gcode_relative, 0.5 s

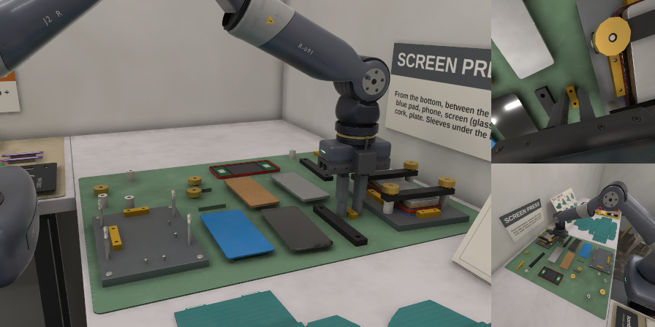R 674 -60 13, 1 0 -100, 99 -13 0, 18. Base. Camera 236 -635 320, 37 88 -31, 92 -38 1

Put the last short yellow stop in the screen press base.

G91 G1 X-0.6 Y0.1 Z0.1 A0.0 B0.0 C0.0 S7.9
